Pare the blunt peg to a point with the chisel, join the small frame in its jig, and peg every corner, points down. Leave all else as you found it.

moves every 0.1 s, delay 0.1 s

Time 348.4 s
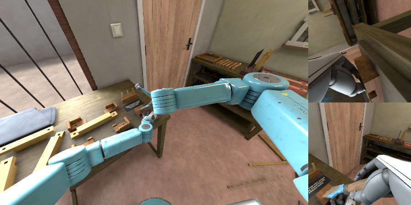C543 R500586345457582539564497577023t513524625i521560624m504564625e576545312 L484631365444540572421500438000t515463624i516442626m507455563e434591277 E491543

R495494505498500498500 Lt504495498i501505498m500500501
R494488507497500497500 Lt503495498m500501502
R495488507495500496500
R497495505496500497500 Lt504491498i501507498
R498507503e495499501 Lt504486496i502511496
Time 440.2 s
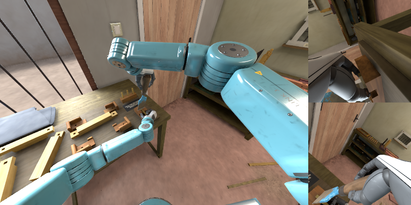C543 R488572360494599515573495568025t516523624i521562625m504565625e541526310 L484630365443540572422500438018t515477624i515430626m506457574e436594272 E491543

hold
Lt501500500
hold
Lt501497500i501504500
Lt501495500i501506500
L500503500i501507500
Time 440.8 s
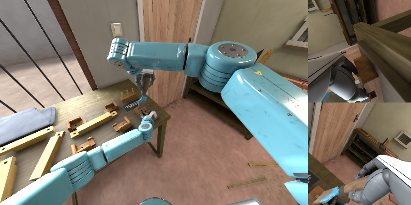C543 R488572360494599515573494568025t515523624i521562625m504565626e541526310 L484631365443541572422501438017t515476624i515431626m506457574e437594273 E491543

Lt501495500i501507500
Lt501496500i501508499
Lt500495500i501509499
L498503499i501509499
Lt501495500i501508499
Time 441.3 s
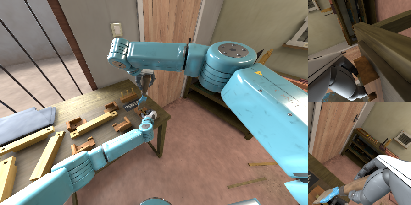C543 R488572360493599515573494568025t515523624i521562625m504565626e541526310 L484631365443541572422501438009t514470625i515435626m506457574e437594273 E491543

Lt501495500i501508499
Lt501495500
Lt501499500i501505499
Lt501491497i502513496m500500498
Lt502483494i503520493m500500497
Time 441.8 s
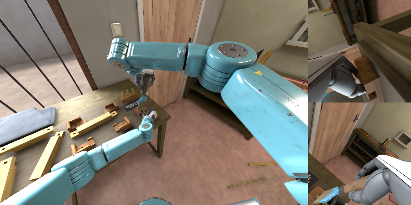C543 R488572360493599515573494568025t515523624i521562625m504565626e541526310 L484631365443541572422501438003t515466625i515439626m506457574e437594273 E491543

Lt503480492i504522491m500500497
Lt503481493i504520492m500500497
L499504498i504520491m500500497
L500506498m500500497
Lt501483493i500519492m500500497
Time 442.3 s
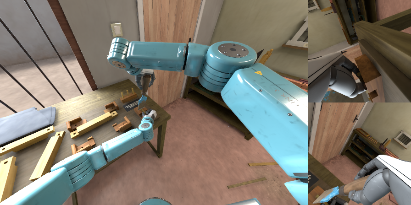C543 R488572360494599515573494568025t515523624i521563625m504565626e541526310 L484630366443541571422501437000t516463624i518444625m507457569e437594273 E491543

Lt502485494i503515494m500500497
R500501501 L500507498m500500497
R500504502 L500511496m500500497
R499504502 L500508497t502484494i501517493m500500497
R498506502 L500508498t502483494i503518493m500499498
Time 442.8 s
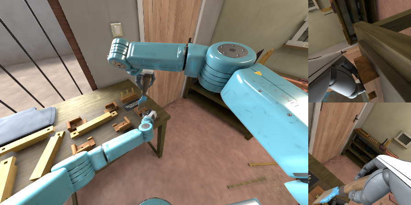C543 R488572360494599515573494568025t515523624i521562625m504565626e541526310 L484631366443541572422501437000t515463623i516444625m507457565e437594273 E491543

R498509502 Li503518492
R498511503 Lm500499499
R498513504 Lt502484494
R497515504
R497517504 Lt501485494i503517493
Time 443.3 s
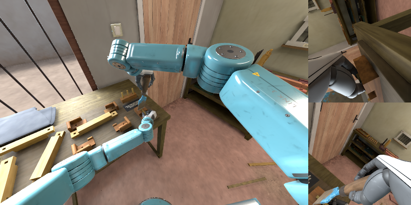C543 R487573361493599516573494568025t514523624i520562625m504565625e540527311 L484631366443540572422501437000t514463624i516444625m507455563e437594273 E491543

R497518504
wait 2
R500515502500501500500
R503512500501503501500 L500506498
R504509499502502501500
R505507496502501501500
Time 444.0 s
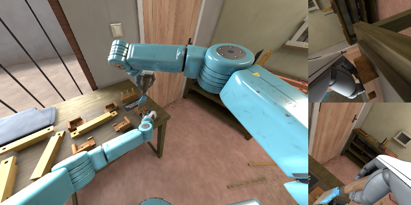C543 R488573361493598517574494567025t513523624i520562625m504564625e541527311 L484631366443540572422501437000t514463623i516444625m507455563e437594273 E491543

R510509489505500504500 Lt500485494i503518492
R515513482509500506500e531504506 L499506498
R519515479511500508500e534506505
R519516478511501508500e532507503
R518517478510501508500 Lt500484494i504520492
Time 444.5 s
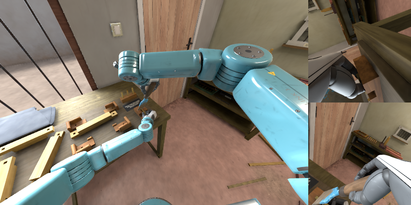C543 R493575353484595528575493566025t514523624i521562625m504565625e553528313 L484631366443541572422501438000t514463623i516444625m507455563e437594273 E491543

R518517479510501507500
R516512482507500505500
R512508485503500502500
R506509492 Lt501485495i504518492
R500513500 L499506498t501488496i503515494
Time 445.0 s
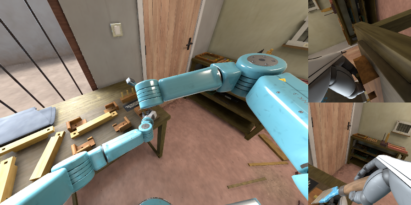C543 R501582344474587541576492565025t514523624i521562625m504565626e565533313 L484631366443541572422501438000t512463623i516444625m507455563e437594272 E491543

R496512507500500500500 Lt500489496
R493511511501500501500 Lt502487496i498514494
R493510510
hold
hold
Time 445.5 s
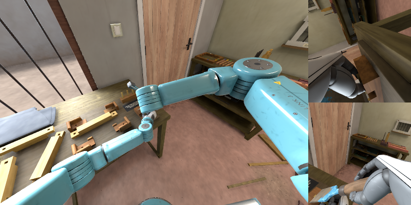C543 R500585345473586543576492564025t512523624i520561625m504565625e565536314 L484631366443541572422501437000t514464624i516444625m507455563e437594273 E491543

hold
hold
Lt501487495
R500497501t503522495i500485495m501493497
R499490502498500498500
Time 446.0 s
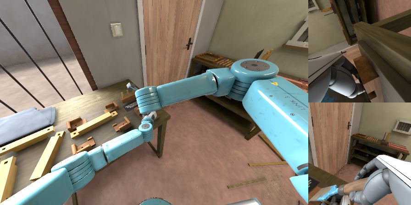C543 R500587346473586543576492564025t513523624i521562625m504565626e564537313 L484631366443541572422501438000t514464624i516444625m507455563e437594273 E491543

R497483503497500497500e496485499
R498480502495500497500 Lt501485495i503516494
R500482500495500496500 Li503517493
R503489497496500497500
R504495496498500498500 Lt500485495
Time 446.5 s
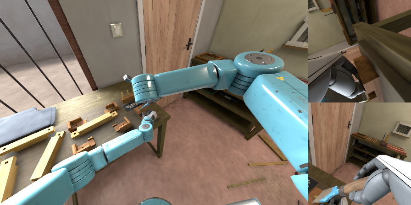C543 R499580346477590537576492565025t513523624i522561625m505565626e562532313 L484631366443541572422501438000t513463623i516444625m507455563e437594273 E491543

R502503499
R499508503
R497511505t502523494 Lt500488496i503514494
R496513506 Lt499489496i503513495
R496514505t504523494i499487495
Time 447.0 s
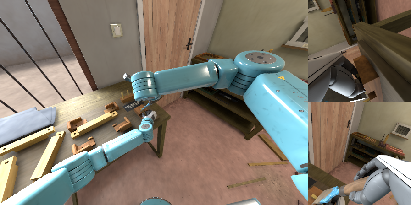C543 R500580346479591536576492565025t513523624i522561625m505565625e562532314 L484632366443541572422501437000t513463624i516444625m507455563e437594273 E491543

Lt498488495i502515494
hold
Lt498487495i503516494
Lt498486495i503518493
R495513508 Lt498484494i503519492
R493513511
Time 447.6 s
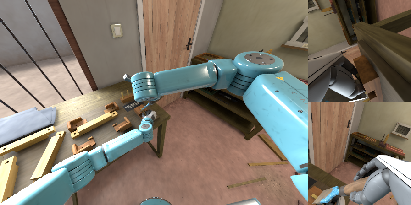C543 R500580346478591536576492565024t512523624i522560625m505565625e562532314 L484632366443541572422501437000t513463623i516444625m507455563e437594273 E491543

R492513511 Lt498485494
hold
R494515508 Lt497486495i503518493
hold
hold
R497518504502501501500 Lt498489496i503515494
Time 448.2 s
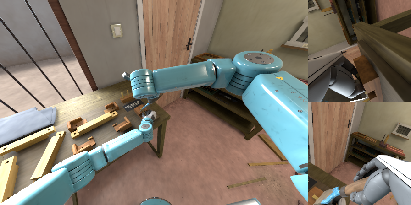C543 R499580348479591535575492565024t511523624i522559625m504565625e561532314 L484632367443541572422501437000t512463623i516443625m507455563e437594274 E491543

R499520501503501502500
R499520502503500502500 Li503514495
hold
hold
hold
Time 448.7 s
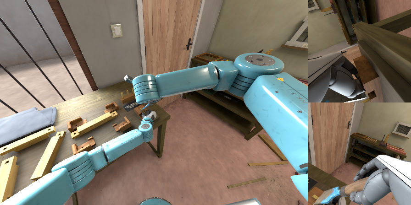C543 R500581346476589538575492565024t511523624i522559625m504565625e563533314 L483632367443541572422501437000t512463623i516443625m507455563e437594274 E491543

R494516508501501501500
R494517509
R494517509501500501500 Lt498490497
hold
hold
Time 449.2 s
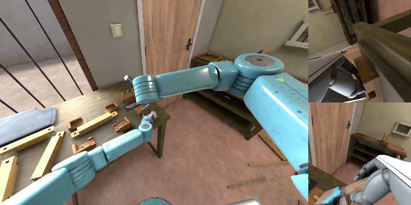C543 R500581347475589539576492565024t510523624i522559624m504565625e563533314 L483632367443541572422502437000t513463624i516443625m507455563e437594274 E491543

R497519505502501501500 Li502514495
R499521502504501502500e500508501 Lt498491496i502513495
R498520503 Lt499492497i502512496
Lt499493497i502511496
Lt499491497i502513495
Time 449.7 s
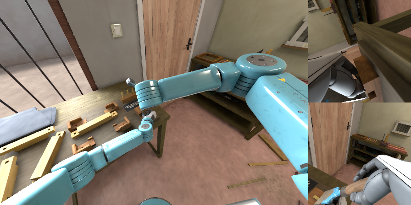C543 R501582345474587542576492565024t510523624i522559624m504565625e564533314 L483631366443540572422501437000t513463624i516443625m507455563e437594274 E491543

Lt499490497i503514495
Lt499489496i503516494
R496517507501500501500 Lt499488496
R498519504503500502500 Lt498488496
R498520503503501502500
hold
R495516508
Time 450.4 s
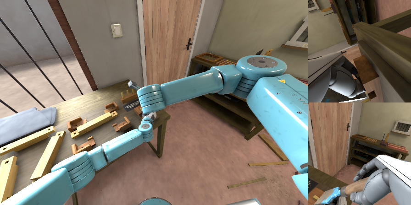C543 R502583343472585544576492564024t510523624i522559624m504565625e565534314 L483631366443540572422501437000t513463624i516443625m507455563e437594274 E491543

hold
Lt498490496i503515495
R494515508501500501500 Li503514495
R496517506502500501500 L499507500
R498519504503501502500 Lt499492498i502512496
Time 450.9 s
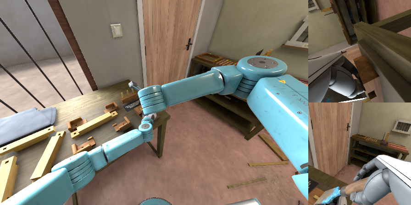C543 R502585344471585544576493565024t511523624i522559625m504565625e566535314 L484631366443540572422501437000t513463623i517443625m507455563e437594273 E491543

R501509499 Lt499490497i502512496
L498508499t499488496i502514495
R499503502501500500500 Lt499489496i502514495
Lt499490496i502512495
Lt500493498i502509497
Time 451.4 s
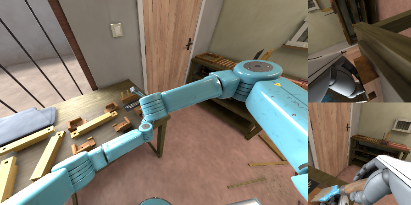C543 R502587343470583547576492564024t511523624i522559625m504565625e567537314 L484631366443541572422502438000t512463624i516444625m507455563e437594273 E491543

R501500501 Lt500492498i502510497
R505496498 Lt500489496i502513495
R507494497501500500500 Lt500488496i503514495
R506494496t503522494i498487495m500492497 Lt500489496i503513495
R503497497 Lt500490497i502512496
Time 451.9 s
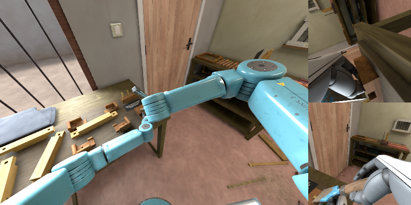C543 R504586342470583547576491564024t512523624i522560625m504565626e568537313 L484631366444541572422502438000t512464624i516444625m507455563e437594273 E491543

hold
hold
hold
L498505499t500495499i501506498
L498504499t500499500i500500499
L498504499t500501500i500499500
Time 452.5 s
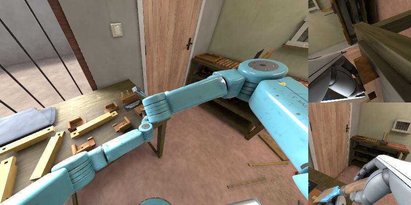C543 R505585341470583547576491564024t511523624i521560625m504565626e569537313 L484631366443541572422501438000t511464624i516444625m507455563e437594273 E491543

Lt500502500i500499500
L500502499t500502500i500498500
L500500497t500503500i500497500
L501497494t501508500i499490500m500501504
L502494489500500499500t503507501i499489500
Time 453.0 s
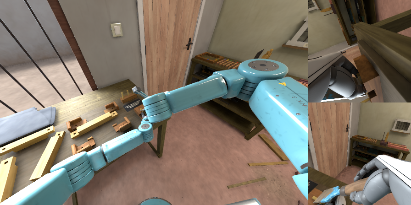C543 R505585341470583547576491564024t511523624i521560625m504565626e569536313 L484631365443541571422500437004t511467624i516440625m507455563e436594272 E491543

Rt503522494 L501490483500499496500t503505500i499490499m500501508
L497488479500498492500i500497500
L493487476500497488500t501501500i500501500e478508489
L489487475500497485500t501501500i500503500m500500502
L485487478500496484500m499500502
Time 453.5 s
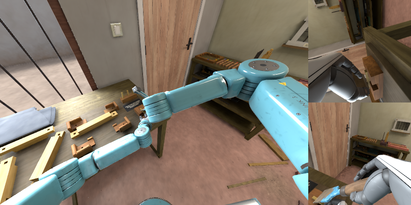C543 R505585341470583547576491564024t511523624i521560625m504565626e569536313 L483625354447549570424511435015t514473624i515431625m507457571e429597268 E491543

L483488482500496482500m499500502
L484489486500496481500i500501500m500500502
Rt502521494 L486491490501495481500
L489494494500495482500m500499501
L492496496500496482500
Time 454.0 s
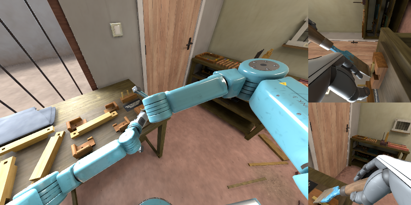C543 R505585341470583547576491564024t510523624i521560625m504565626e569536313 L476620346461564566437534430014t515474624i515432625m507457574e418601259 E491543

L494497498500496481500
L494497500501496481500e495504489
L494498500500495481500e496503489
L495498500500495481500e497504488
L495498499500496481500
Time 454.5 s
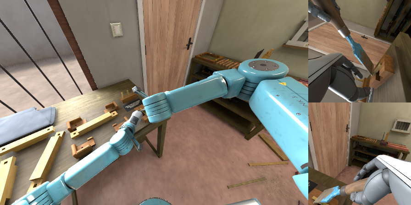C543 R505585341470583547576491564024t510523624i521560625m504565626e569537313 L473619346480574564458553426014t515474624i515432625m506456574e415603252 E491543

L495499500501496482500
L494499500501496481500
L495499500500496481500
L495499501500496481500
L497500502500496481500
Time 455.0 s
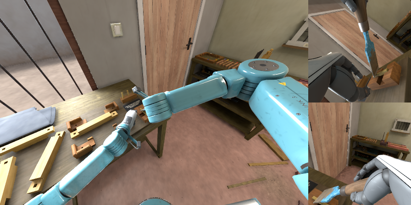C543 R505585341470583547576491564024t510523624i521560625m504565626e569536313 L471618346502577564484563424014t515474624i515432625m506456574e415606245 E491543

L498502504500495482500
L499503505500495482500
L500504506501496481500e512506492
L501504506501496481500
L501504507500496481500
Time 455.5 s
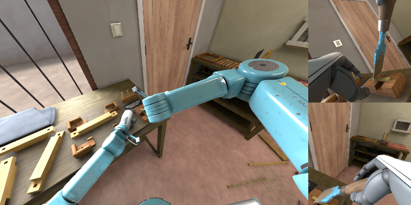C543 R505585341470583547576491564024t510523624i521560625m504565626e569536313 L471619348523573565512564424014t515474624i515432625m506456574e420610240 E491543

L502505507500496481500
L501505507500496481500
L501505507500495481500
L501505507501495481500
L502505506500496482500
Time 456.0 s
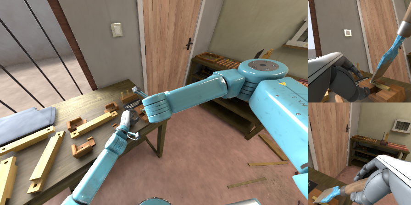C543 R505585341470583547576491564024t510523624i521560625m504565626e569536313 L473621352542561567539555426014t515474624i515432625m506456574e430613237 E491543

L502505506500496484500
L501504505500497486500
L501503503500498490500
L501501502500498493500
Rt503521495m501491496 L501501501
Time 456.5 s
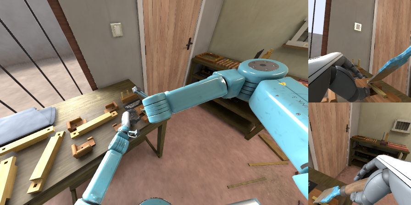C543 R505585341470583547576491564024t510523624i521560625m504565626e569536313 L474623355552549570555543428014t515474624i515432625m506456574e440614235 E491543

hold
hold
hold
R501504495501501503500
R502509490503501506500
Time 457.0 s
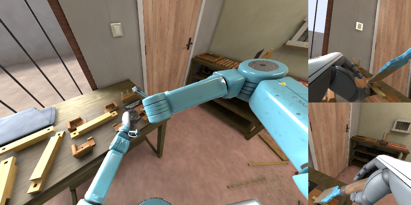C543 R505585341470583548576491564024t510523624i521560625m505565625e569537313 L474623355552549570556542429014t515474624i515432625m506456574e442614235 E491543

R505512489505501506500
R506511491505500505500
R507510491505500504500e509521498
R507511491505500504500e511528497
R507511491505500504500e510530495
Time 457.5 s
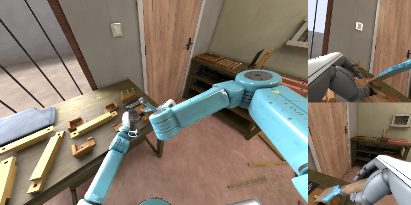C543 R507591336463575554578494563024t510523624i521559625m505565625e572544312 L474623355552549570556542429014t515474624i515432625m506456574e442614234 E491543

R507511491505500504500e510527494
R507512492505499504500e511524493
R507512493504499504500e512521493
R505507496e508513495 L500500500
R502502498501500501500
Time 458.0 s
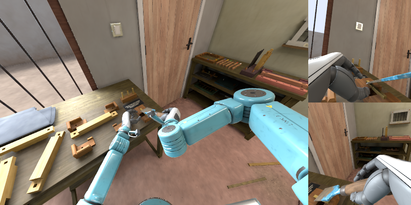C543 R510597332457568560578494563024t510523624i521559625m505565625e577557309 L474623355552549570556542429014t515474624i515432625m506456574e442614235 E491543

hold
hold
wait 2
L501498498501502500500t500504500i500496500
L503496496502504501500t500509500i500491500
L505492493504507503500
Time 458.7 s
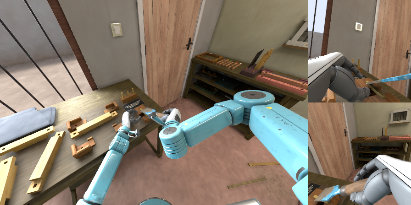C543 R510597332457567560578494562024t510523624i521559625m505565625e578559308 L474622354553548570555543428017t515476624i515430625m506456574e441614234 E491543

L507489490506510504500
L508487487507513505500
L510486485508515506500
L511484484509516506500
L511484484509516506500
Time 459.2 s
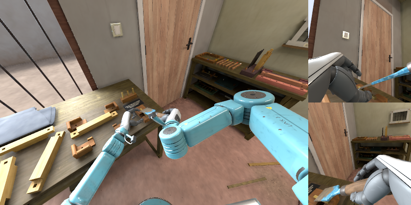C543 R510597332457567560578494562024t510523624i521559625m505565625e578559309 L479616348563545563535556425028t515483624i515423625m506456574e428613234 E491543

L511484484508516506500
L511484485508516506500
L511484485509516506500
L512484485508516506500
L512485486508515506500
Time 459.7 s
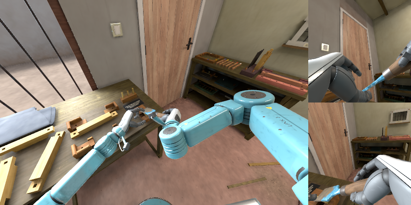C543 R510597332457567560578494562024t510523624i521559625m505565625e578559308 L485608339574544550507570429028t515483624i515423625m506456574e412607239 E491543

L512487489507514505500
L515491494506511504500
R500499500 L516495500504508503500
L517500505502504502500
L516502508501502501500
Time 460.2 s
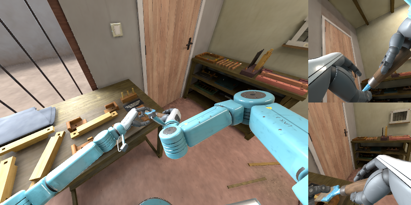C543 R510597332457567560578494562024t510523624i521559625m505565625e578559309 L493603336580546540488577437028t515483624i515423625m506456574e404601247 E491543

L512503507
L508502504
L503501502
L501500501
hold
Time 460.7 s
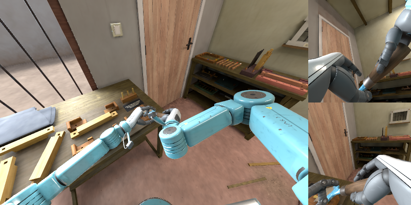C543 R510597332457567560578494562024t510523624i521559625m505565625e578559309 L498604338580546539487577437028t515483624i515423625m506456574e409601251 E491543

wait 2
L502501501
L506502501500499499500
L510504502500498498500
L512505503501498498500
L510504503501499498500
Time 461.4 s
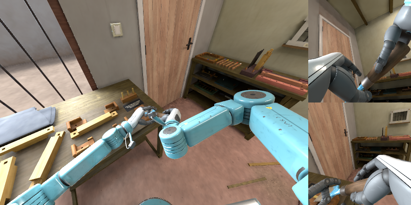C543 R510597332457567560578494562024t510523624i521559625m505565625e578559309 L500605339580545540488577437028t515483624i515423625m506456574e412603251 E491543

L508503502
hold
L501500500500499500500
hold
hold
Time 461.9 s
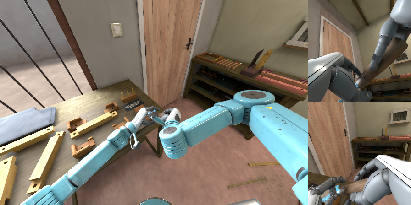C543 R510597332457567560578494562024t510523624i521559625m505565625e578559308 L503606340580543542491578438028t515483624i515423625m506456574e417605250 E491543

hold
L500498500t500495500i500504500
Rt504522495i499488496m499492497 L499496501
Li500504500
Lt500496500i500504500
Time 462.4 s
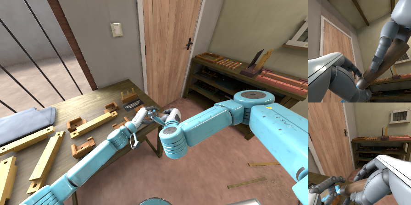C543 R510597332457567560578494562024t510523624i521559625m504565625e578559309 L503605340580543542491578438022t515479624i515426625m506456574e417605250 E491543

Li500504500
Lt500497500i500504500
Lt500497500i500504500
Lt500497500i500504500
Lt500496500i500504500
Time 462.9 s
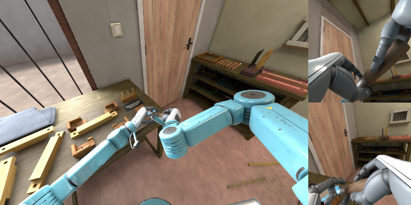C543 R510597332457567560578494562024t510523624i521560625m503565625e578559309 L503605340580543542491578438016t515475624i515431625m506456574e417605251 E491543

Lt500499500i500504500
Lt500501500i500504500
Lt500499500i500501500
Lt501492498i501506498m500500499
Lt501485496i501511496m500500497
Lt502482495i502515495
Rt502521494 Lm500500497
Lm500500497
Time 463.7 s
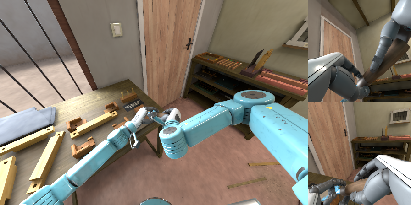C543 R510597332457567560578494562024t511523624i521560625m503565625e578559308 L503605340580543542491578438011t515472624i515436625m506456572e417605251 E491543

Lm500500497
Lm500500497
hold
Lm500500497
hold
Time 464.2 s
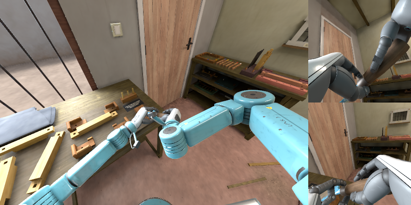C543 R510597332457567560578494562024t510523624i521560625m503565625e578559309 L503605340580543542491578438011t515472624i515436625m506456568e417605251 E491543

R500500500t501516496i500490496m501494497 Lm500500497
Rt500505499i500497499m500498499
Rt500499500i500501500m500501500 Lm500499498
Rt500499500i499502500m500501500
Rt500499500i500502500m500502500
